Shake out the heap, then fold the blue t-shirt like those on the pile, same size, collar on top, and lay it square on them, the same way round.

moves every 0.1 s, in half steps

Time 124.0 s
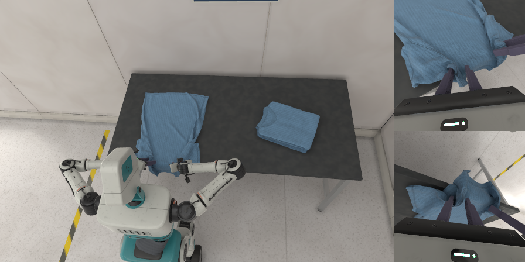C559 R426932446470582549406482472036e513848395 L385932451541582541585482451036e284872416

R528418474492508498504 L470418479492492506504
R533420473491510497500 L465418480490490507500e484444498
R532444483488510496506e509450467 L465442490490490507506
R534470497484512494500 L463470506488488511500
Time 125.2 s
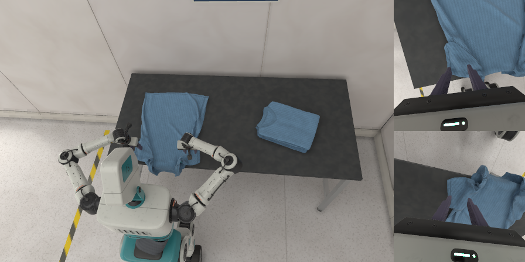C559 R451916458497598520400496506050e508831395 L363916469507598519598496483050e289856423

R535504542483514489500 L473504549486486514500
R529518536491510494500 L477520544493492507500
R527536533e488512515 L479536540499496503500
R528558532 L481558537
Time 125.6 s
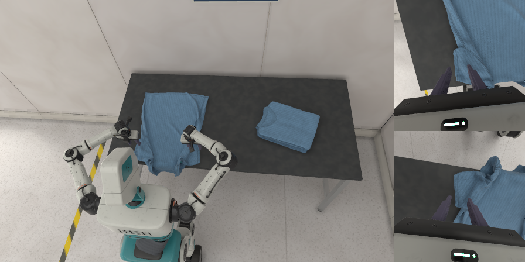C559 R457922466501599514401500512050e503833401 L358922478501599513599500489050e295857427

R524568529 L483568533
R516548516 L489546519
L497514507
hold
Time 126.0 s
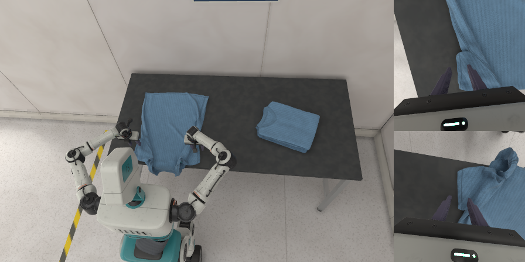C559 R460930468502599514401500512050e503838404 L356930482501599514599500489050e295861427

hold
R498514501 L503514501
R497528502 L504528499
R494534502 L506534498
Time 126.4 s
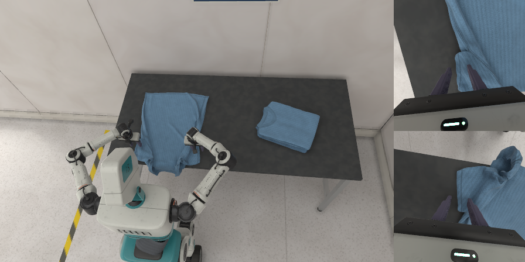C559 R459934469502599514401500512050e502839404 L357934482501599514599500489050e296862427

R496534501 L504534499
R496534501 L504532499501502497500e503510501
R496530501 L504530499e504504502
R498518501 L503520501500500500500e503504501
